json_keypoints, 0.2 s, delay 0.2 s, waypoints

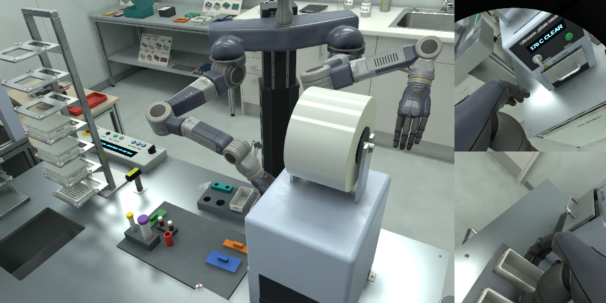R 449 -95 52, 0 1 -100, 45 89 1, 43, tips 14 18 124, 24 76 126, 7 76 125, -10 41 64, -22 40 56. L 462 270 305, 0 0 -100, -87 50 0, 96, tips 15 12 123, 21 -106 124, 4 -106 125, -13 -107 122, -28 -104 102. Base. Camera 1340 -207 898, -82 -2 -57, 3 100 -8
{"right": {"points": [448.9, -95.6, 171.8, 434.9, -122.9, 51.5, 463.4, -66.4, 52.0], "thumb": [14.5, 17.8, 124.2], "index": [23.7, 76.1, 125.6], "middle": [6.7, 76.1, 125.4], "ring": [-9.6, 40.7, 63.8], "little": [-21.9, 39.8, 56.5]}, "left": {"points": [462.4, 269.7, 424.7, 411.9, 298.6, 304.8, 512.4, 240.7, 304.6], "thumb": [15.1, 12.0, 123.1], "index": [21.1, -105.7, 124.2], "middle": [4.0, -106.2, 125.3], "ring": [-12.5, -106.9, 121.5], "little": [-28.1, -104.4, 102.2]}, "base": [0.0, 0.0, 0.000]}

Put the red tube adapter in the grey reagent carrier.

{"right": {"points": [448.7, -95.3, 180.2, 435.4, -122.7, 59.9, 463.8, -66.3, 60.5], "thumb": [14.6, 17.6, 124.2], "index": [23.7, 75.7, 125.6], "middle": [6.6, 75.8, 125.4], "ring": [-9.6, 40.8, 65.8], "little": [-21.9, 39.7, 58.9]}, "left": {"points": [462.4, 269.2, 424.7, 411.7, 298.1, 304.9, 512.4, 240.6, 304.6]}, "base": [0.0, 0.1, 0.000]}
